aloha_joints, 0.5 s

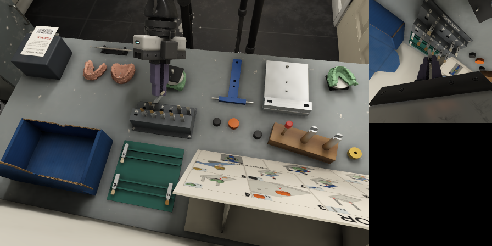R joints -35 109 97 133 128 73 34, 701 -208 118, 69 -14 -71, -39 75 -53, 8. Torso joints 647. Base. Camera 1018 -112 609, -42 -7 -90, 2 100 -9
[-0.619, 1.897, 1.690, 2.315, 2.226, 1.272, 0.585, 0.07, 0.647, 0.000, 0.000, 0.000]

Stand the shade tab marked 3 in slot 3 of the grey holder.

[-0.629, 1.885, 1.740, 2.352, 2.287, 1.270, 0.938, 0.00, 0.647, 0.000, 0.000, 0.000]
